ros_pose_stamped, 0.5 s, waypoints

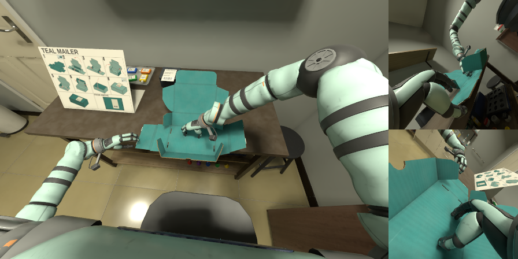R 443 57 15, 0 1 -100, 14 99 1, 54, tips 12 7 105, 17 73 105, 4 73 105. L 374 323 21, 35 -62 -71, -34 62 -71, 44, tips 13 -11 105, 18 -67 105, 3 -68 105. Base. Head 6 50. Camera 129 10 558, 54 6 -84, 10 -99 -1
right_pose: {position: {x: 0.4425, y: 0.0574, z: 0.0150}, orientation: {x: -0.071, y: -0.997, z: -0.006, w: 0.002}}
right_gripper: {position: 0.0535}
right_thumb: {thumb_x: 0.0125, thumb_y: 0.0071, thumb_z: 0.1045}
right_index: {index_x: 0.0175, index_y: 0.0731, index_z: 0.1054}
right_middle: {middle_x: 0.0036, middle_y: 0.0734, middle_z: 0.1050}
left_pose: {position: {x: 0.3740, y: 0.3229, z: 0.0213}, orientation: {x: -0.230, y: 0.894, z: -0.371, w: 0.098}}
left_gripper: {position: 0.0441}
left_thumb: {thumb_x: 0.0127, thumb_y: -0.0109, thumb_z: 0.1046}
left_index: {index_x: 0.0180, index_y: -0.0675, index_z: 0.1052}
left_middle: {middle_x: 0.0031, middle_y: -0.0678, middle_z: 0.1050}
base: {forward: 0.0000, left: 0.0000, turn_left: 0.000}
head: {pan: 0.102, tilt: 0.875}

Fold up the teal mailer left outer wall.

right_pose: {position: {x: 0.4404, y: 0.0576, z: 0.0070}, orientation: {x: -0.071, y: -0.997, z: -0.017, w: 0.005}}
right_gripper: {position: 0.0525}
right_thumb: {thumb_x: 0.0176, thumb_y: 0.0078, thumb_z: 0.1053}
right_index: {index_x: 0.0174, index_y: 0.0733, index_z: 0.1054}
right_middle: {middle_x: 0.0037, middle_y: 0.0733, middle_z: 0.1049}
left_pose: {position: {x: 0.3981, y: 0.2713, z: 0.0587}, orientation: {x: -0.226, y: 0.896, z: -0.371, w: 0.095}}
left_gripper: {position: 0.0440}
left_thumb: {thumb_x: 0.0128, thumb_y: -0.0109, thumb_z: 0.1046}
left_index: {index_x: 0.0180, index_y: -0.0673, index_z: 0.1051}
left_middle: {middle_x: 0.0031, middle_y: -0.0680, middle_z: 0.1050}
base: {forward: 0.0001, left: -0.0001, turn_left: 0.000}
